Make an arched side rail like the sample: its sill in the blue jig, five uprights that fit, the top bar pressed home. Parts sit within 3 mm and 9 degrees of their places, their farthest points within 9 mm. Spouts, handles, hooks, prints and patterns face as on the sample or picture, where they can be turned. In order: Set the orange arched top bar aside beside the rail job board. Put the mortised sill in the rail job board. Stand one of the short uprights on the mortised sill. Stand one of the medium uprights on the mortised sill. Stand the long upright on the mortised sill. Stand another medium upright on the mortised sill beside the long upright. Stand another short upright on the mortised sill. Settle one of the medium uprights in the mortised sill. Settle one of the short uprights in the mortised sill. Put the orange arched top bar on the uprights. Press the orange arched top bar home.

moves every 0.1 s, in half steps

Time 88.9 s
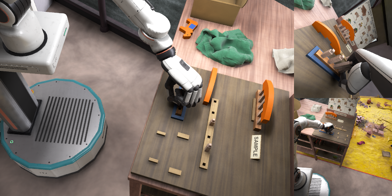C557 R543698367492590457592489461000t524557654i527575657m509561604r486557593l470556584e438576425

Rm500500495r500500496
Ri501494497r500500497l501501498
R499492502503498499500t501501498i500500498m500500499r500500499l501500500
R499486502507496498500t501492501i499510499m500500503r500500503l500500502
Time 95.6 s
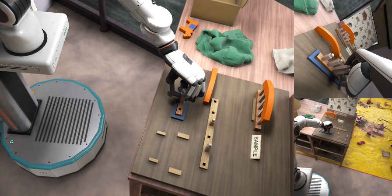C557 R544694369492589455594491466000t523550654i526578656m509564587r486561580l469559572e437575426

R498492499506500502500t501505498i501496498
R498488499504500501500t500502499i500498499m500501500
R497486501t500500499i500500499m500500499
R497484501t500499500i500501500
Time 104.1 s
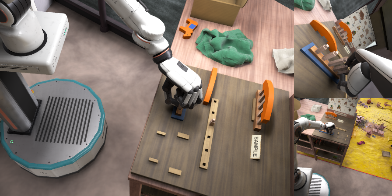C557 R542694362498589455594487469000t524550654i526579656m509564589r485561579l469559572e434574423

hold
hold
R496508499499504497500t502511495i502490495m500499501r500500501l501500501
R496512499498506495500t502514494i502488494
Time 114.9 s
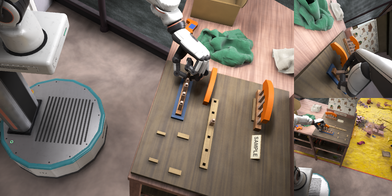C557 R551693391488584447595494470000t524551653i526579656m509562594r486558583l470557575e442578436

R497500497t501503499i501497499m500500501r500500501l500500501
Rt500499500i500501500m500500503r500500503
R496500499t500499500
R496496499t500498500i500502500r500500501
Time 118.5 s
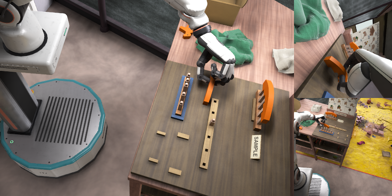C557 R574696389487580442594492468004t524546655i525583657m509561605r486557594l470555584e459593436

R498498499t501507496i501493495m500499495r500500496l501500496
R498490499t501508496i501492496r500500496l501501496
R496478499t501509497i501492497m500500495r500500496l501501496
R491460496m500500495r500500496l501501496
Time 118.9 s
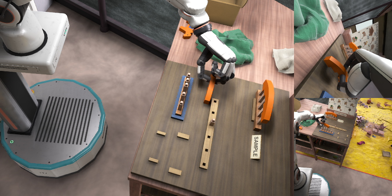C557 R574693389487580442594491468002t524548654i526581656m509561599r486557588l470556579e458593436

R481446493r500501496
R462436481m500500496r500501496l500501497
R442436472502498501500m500500496r500501496l500501497
R427442466502496501500
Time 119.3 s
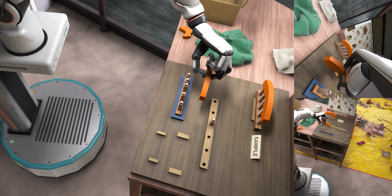C557 R565680385489581442595491469002t524548654i526582656m509561593r486558583l470558575e449583435

R420450463500496500500m500501496r499501496l500501497
R424464464499498502500
R432474470501498503500
R449490476501498503500m500502498r500502499l500501499
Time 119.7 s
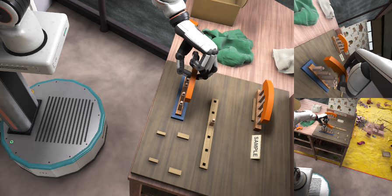C557 R549673378490581442596491472002t524548654i526582656m510562590r486558580l469559573e433573433

R466506483
R482516491
R494516498r499502499
R497510501
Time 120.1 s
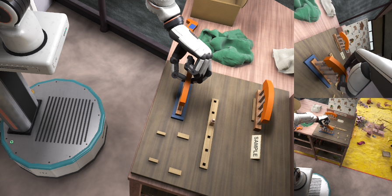C557 R546676376490581442596492472003t524548654i526582656m509564589r486561580l469560572e431571432

hold
hold
hold
R498500499500502500500t501510495i502490495m500500501
R496502499t502514494i503487493
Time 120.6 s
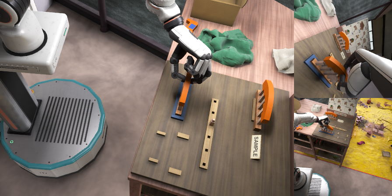C557 R546677376489580442595492471003t524548654i526582656m509564589r485561579l469560572e432572432

R496504499
R498502499t502515494i503486493
R498504499
R498506499m500500499
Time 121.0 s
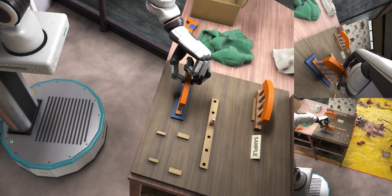C557 R546678376489580442595492471002t524548654i528582657m509564589r485561579l469560572e432572432

R496508499i501485492
R496512499
hold
hold
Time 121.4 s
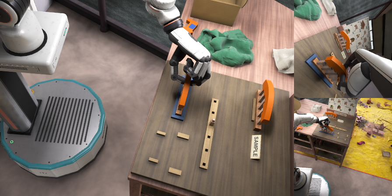C557 R546679376489581442595492471003t524548654i526582657m509564589r485561579l469560572e433572432

hold
R497500501494502500500
R499496502489504500500
R501494503487504501500
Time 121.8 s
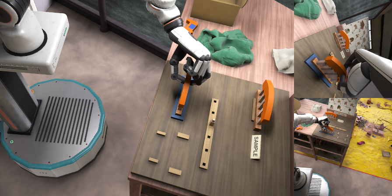C557 R546678376488578438595491470003t524548654i526582657m509564589r485561579l469560572e434573433

R499492502487504499500
R497492501492502499500
R497494501496500500500
R498496499497500501500
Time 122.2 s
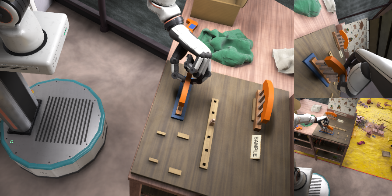C557 R546677376487575435595489469003t524548655i526582657m509564589r485561579l469560572e435573434

hold
hold
R497498501
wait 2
R498500499
R498502499
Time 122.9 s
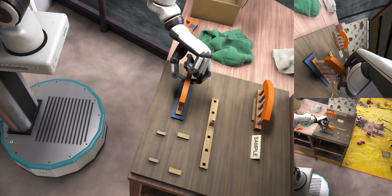C557 R546677376487574434594489469003t524548655i526582657m509564589r485561579l469560572e435573434

R498502499502500501500
R498502499
R498502499502500501500t503515493
R497504501503500499500
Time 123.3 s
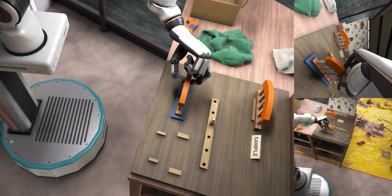C557 R546678376487575435595490469003t524548655i526582657m509564589r485561579l469560572e435574434

R498506499503500499500
R498510499
R496512499502500501500
hold
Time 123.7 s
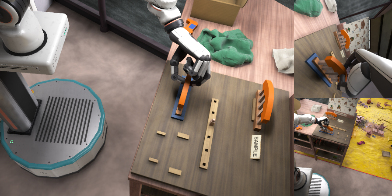C557 R546680376487576436594490469003t524548654i526582657m509564589r485561579l469560572e436574433

hold
hold
Rt503512495i502489495
R498498499501498498500t501504498i501496498
Rt500499500i500501500
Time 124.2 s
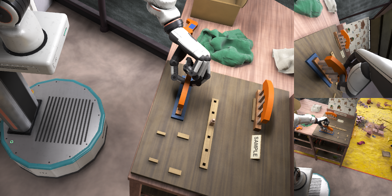C557 R546680376488577437595490469003t524548654i526582657m509564589r485561579l469560572e435574433

R498500499502500501500t500498500
R496504500506496502500t500498500i500502500
R494510500510490502500t500498500i500502500
R492512499510490502500t500494501i499507500m500499503r500499502l500499502
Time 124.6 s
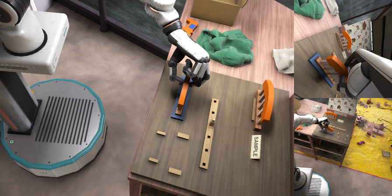C557 R546682376489579440596493473007t524545655i526585657m509564589r485561579l469560572e434573432

R494512498506494500500t500489501i498512499m500499508
R496514500t500492500m500499508r500497508l501497507
R496514500m499500509r500498505l502496506
R496516500t500500499m499500505r501496506l501498507
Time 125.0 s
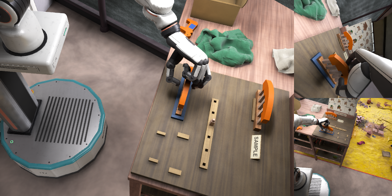C557 R545684377491580441597493475021t524536655i524596656m509563597r485558586l469555579e434573432

R494524500m499500505r501497505l501499506
R492528499501500503500m500500506l500501504
R492532499m500500507r500500503l501500503
Rm500500509
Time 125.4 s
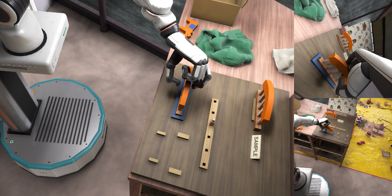C557 R546684377492581442596491475021t524537654i524596656m509563598r486555592l470556584e434573431

Rm499500510r500501502
Rm499500511
R493534497m500501512r499501502
Rm500501513
R493532495m500501514
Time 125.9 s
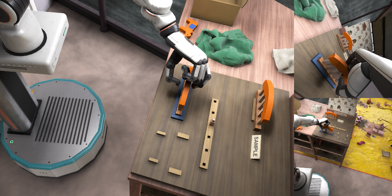C557 R545684377493581442596491475020t524537654i524596656m509561600r486556594l470555585e434573431

R495526496m500502515
R496516494m500502516
R498502493m499503515
R499486491m499503513
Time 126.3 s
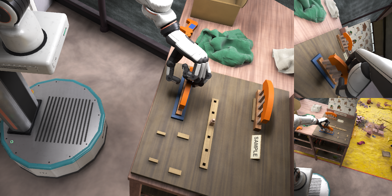C557 R546682378492581442597492475020t524537654i524596656m509561609r486557594l470555585e433572432

R497464490m499502510
R496438494m500503504
R489422502m500502494
R474422507m500502491
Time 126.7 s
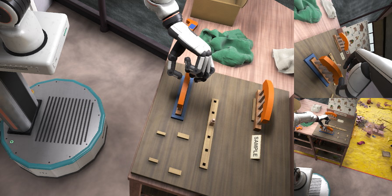C557 R545673376490581441597493475022t524537654i524597656m508564618r486557594l470555585e427570432

R452434514
R433444519m500499497
R430456520m500499498
R438464517m500499498
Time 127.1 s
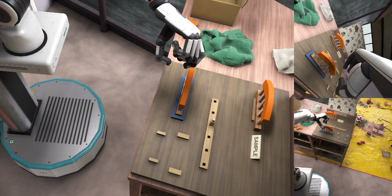C557 R532659380491580441597492475022t524537654i524596656m508564609r486557594l470555585e412564435

R457478511m500499498
R474486507m500498498
R489494502
Rm500499499
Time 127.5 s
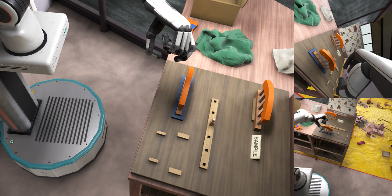C557 R526655382491580441597493475021t524537654i524596656m508562606r486557594l470555585e404562436

hold
hold
hold
R505506498
